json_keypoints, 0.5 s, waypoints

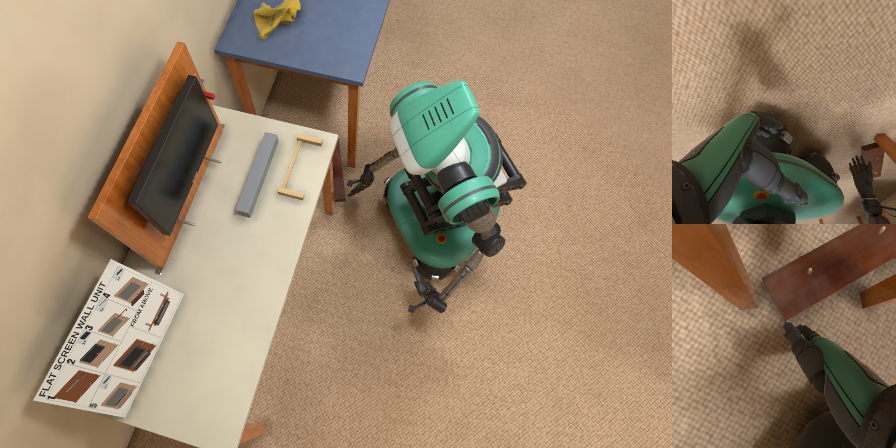R 315 -232 99, 6 68 -73, 21 -73 -65, 29, tips 55 104 74, 26 143 97, 4 153 102, -17 145 97, -40 123 85. L 272 263 280, -6 -96 -27, 10 -27 96, 96, tips 15 12 123, 21 -106 124, 4 -106 125, -13 -106 122, -28 -104 102. Base. Camera 768 626 2302, -12 -34 -93, -93 37 -2
{"right": {"points": [308.2, -313.2, 186.8, 309.9, -214.0, 114.8, 320.2, -250.0, 82.5], "thumb": [55.5, 103.7, 74.4], "index": [26.5, 143.2, 96.6], "middle": [4.0, 153.0, 102.2], "ring": [-17.3, 145.0, 97.1], "little": [-39.7, 123.0, 84.7]}, "left": {"points": [279.5, 378.8, 311.6, 277.6, 247.6, 335.0, 265.8, 279.2, 224.0], "thumb": [15.3, 12.1, 123.0], "index": [21.1, -105.8, 124.2], "middle": [3.9, -106.3, 125.3], "ring": [-12.7, -106.4, 121.5], "little": [-28.4, -104.5, 102.2]}, "base": [0.0, 0.0, 0.000]}

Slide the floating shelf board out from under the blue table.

{"right": {"points": [309.9, -316.1, 200.6, 312.0, -217.0, 128.4, 322.3, -253.6, 95.9], "thumb": [56.0, 104.4, 74.6], "index": [26.7, 143.1, 96.7], "middle": [3.9, 153.1, 102.0], "ring": [-17.2, 145.2, 97.0], "little": [-40.5, 123.3, 84.5]}, "left": {"points": [279.3, 378.9, 311.3, 277.6, 247.7, 335.0, 265.8, 279.1, 224.0], "thumb": [15.6, 12.6, 123.3], "index": [21.0, -105.4, 124.4], "middle": [4.0, -106.3, 125.3], "ring": [-12.6, -105.8, 121.5], "little": [-28.4, -104.6, 102.3]}, "base": [0.1, 0.7, 0.000]}
